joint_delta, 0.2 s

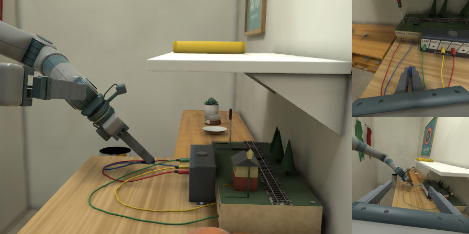R joints 6 26 17 130 -81 79 -35, 477 -186 1068, 35 93 -15, 93 -36 -5, 128. L joints 63 46 -93 109 -161 71 91, 687 269 821, 68 12 -72, 17 -98 0, 12. Torso joints 737. Camera 587 -821 1135, 16 97 -18, 99 -16 1

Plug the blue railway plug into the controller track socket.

L546477500514545502457488
